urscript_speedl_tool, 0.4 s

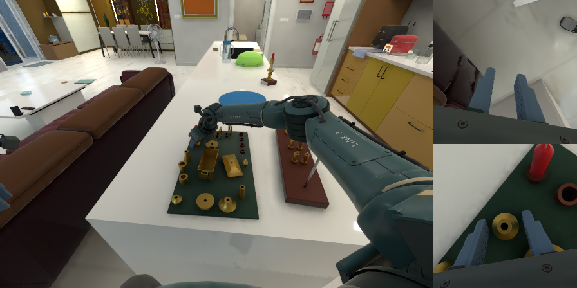R -85 460 599, -37 86 34, 68 0 73, 44. L -522 366 243, -1 100 -1, 59 0 -80, 27. Base. Head -22 38. Camera 487, 0 62 79, 100 0 0

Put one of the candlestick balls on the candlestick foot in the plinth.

speedl(in_tool([0.000, 0.000, 0.001, -0.01, -0.01, -0.01]), a=5) # right
rq_move(241) # right
speedl(in_tool([0.000, 0.000, 0.000, 0.00, 0.00, 0.00]), a=5) # left
rq_move(193) # left
set_base([0.000, 0.000, 0.000])
set_head([0.00, 0.00])
